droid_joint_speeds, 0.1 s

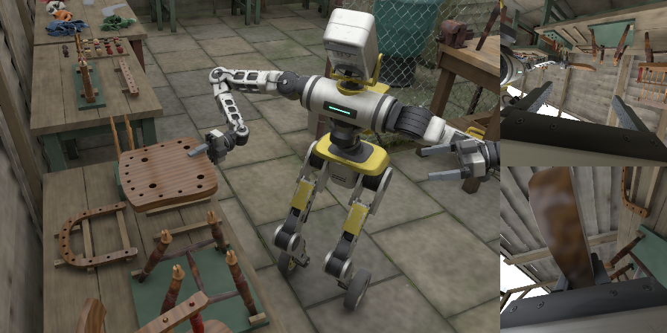R joints 34 82 -67 135 -31 -69 17, 459 -347 320, 97 -23 -6, -6 1 -100, 28. L joints 131 123 -95 122 147 -84 -48, 254 327 474, 38 -86 -34, 91 41 0, 110. Torso joints 317. Base. Camera 1269 429 1089, -67 -45 -58, -57 82 3

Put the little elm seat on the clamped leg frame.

[0.21, -1.17, 0.18, -0.42, 0.30, -0.24, -0.78, 1.00, -0.01, 0.04, -0.04, 0.03, -0.02, 0.01, -0.04, 0.00, 0.018, 0.000, 0.000, 0.00]
